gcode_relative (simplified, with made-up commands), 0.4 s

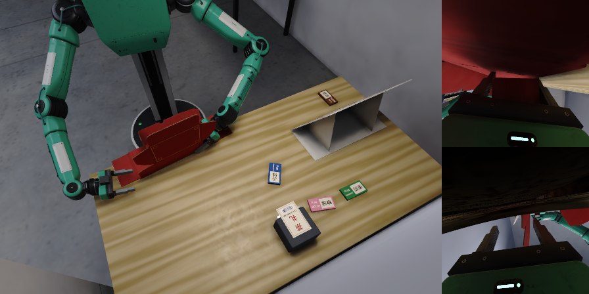R 710 -163 828, -3 98 -20, -100 -3 0, 75. L 584 129 797, 15 -83 -54, 98 19 -2, 84. Base. Camera 1278 98 1777, -54 12 -83, 27 96 -3

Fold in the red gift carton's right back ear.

T1 G91 G1 X41.7 Y42.1 Z-3.0 A-0.1 B-0.1 C-3.7 S75.4
T2 G91 G1 X0.0 Y0.3 Z-0.1 A0.0 B0.0 C0.0 S83.8
